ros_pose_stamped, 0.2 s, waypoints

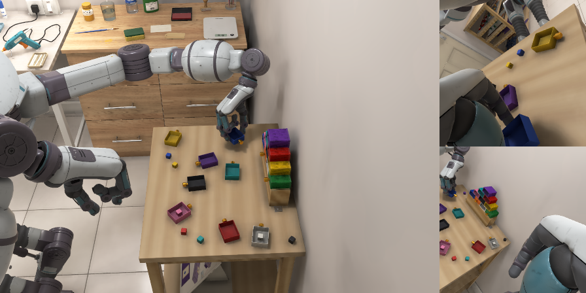R 545 -315 1208, 0 0 -100, 91 42 0, 11, tips 21 35 153, 23 80 154, 9 54 92. L 838 257 860, 16 -28 -95, 86 51 0, 25, tips 21 -27 153, 22 -89 155, 9 -55 83. Base. Camera 744 -831 1834, 3 72 -69, 100 -5 -1
right_pose: {position: {x: 0.5454, y: -0.3153, z: 1.2083}, orientation: {x: -0.539, y: -0.842, z: -0.002, w: 0.000}}
right_gripper: {position: 0.0114}
right_thumb: {thumb_x: 0.0214, thumb_y: 0.0354, thumb_z: 0.1531}
right_index: {index_x: 0.0233, index_y: 0.0803, index_z: 0.1543}
right_middle: {middle_x: 0.0089, middle_y: 0.0540, middle_z: 0.0925}
left_pose: {position: {x: 0.8385, y: 0.2571, z: 0.8602}, orientation: {x: 0.491, y: 0.856, z: -0.080, w: 0.141}}
left_gripper: {position: 0.0247}
left_thumb: {thumb_x: 0.0214, thumb_y: -0.0269, thumb_z: 0.1530}
left_index: {index_x: 0.0222, index_y: -0.0888, index_z: 0.1549}
left_middle: {middle_x: 0.0090, middle_y: -0.0552, middle_z: 0.0832}
base: {forward: 0.0000, left: 0.0000, turn_left: 0.000}

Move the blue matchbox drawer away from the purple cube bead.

right_pose: {position: {x: 0.5449, y: -0.3151, z: 1.2082}, orientation: {x: -0.539, y: -0.842, z: -0.003, w: 0.001}}
right_gripper: {position: 0.0117}
right_thumb: {thumb_x: 0.0215, thumb_y: 0.0350, thumb_z: 0.1531}
right_index: {index_x: 0.0232, index_y: 0.0805, index_z: 0.1543}
right_middle: {middle_x: 0.0089, middle_y: 0.0540, middle_z: 0.0922}
left_pose: {position: {x: 0.8353, y: 0.2510, z: 0.8461}, orientation: {x: 0.553, y: 0.818, z: -0.088, w: 0.129}}
left_gripper: {position: 0.0100}
left_thumb: {thumb_x: 0.0214, thumb_y: -0.0318, thumb_z: 0.1523}
left_index: {index_x: 0.0230, index_y: -0.0831, index_z: 0.1538}
left_middle: {middle_x: 0.0090, middle_y: -0.0552, middle_z: 0.0834}
base: {forward: 0.0000, left: 0.0001, turn_left: 0.000}
